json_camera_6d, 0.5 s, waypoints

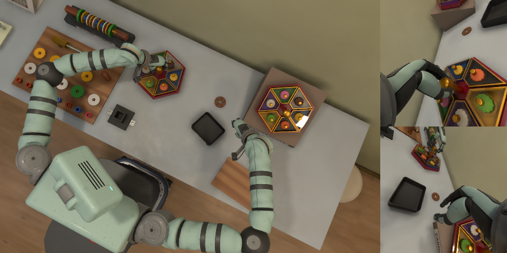R 177 13 1143, -3 16 99, -31 -94 14, 10, tips 12 23 104, 13 56 105, 5 36 62. L -130 -243 1229, -4 16 99, -95 29 -9, 25, tips 13 -20 104, 18 -57 105, 4 -58 105. Base. Camera 1279, 2 -16 -99
{"right": {"position": [0.177, 0.013, 1.143], "rotation": [-0.949, 0.306, -0.077, -0.314, -0.939, 0.140], "gripper": 0.010, "thumb": [0.012, 0.023, 0.104], "index": [0.013, 0.056, 0.105], "middle": [0.005, 0.036, 0.062]}, "left": {"position": [-0.130, -0.243, 1.229], "rotation": [0.304, 0.943, -0.138, -0.952, 0.294, -0.088], "gripper": 0.025, "thumb": [0.013, -0.020, 0.104], "index": [0.018, -0.057, 0.105], "middle": [0.004, -0.058, 0.105]}, "base": [0.000, 0.000, 0.000]}

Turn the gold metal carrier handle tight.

{"right": {"position": [0.177, 0.013, 1.143], "rotation": [-0.949, 0.306, -0.078, -0.314, -0.939, 0.140], "gripper": 0.011, "thumb": [0.013, 0.023, 0.104], "index": [0.013, 0.056, 0.105], "middle": [0.005, 0.036, 0.062]}, "left": {"position": [-0.129, -0.244, 1.230], "rotation": [-0.667, 0.732, -0.136, -0.744, -0.663, 0.082], "gripper": 0.010, "thumb": [0.014, -0.035, 0.101], "index": [0.017, -0.047, 0.102], "middle": [0.004, -0.052, 0.104]}, "base": [0.000, 0.000, 0.000]}
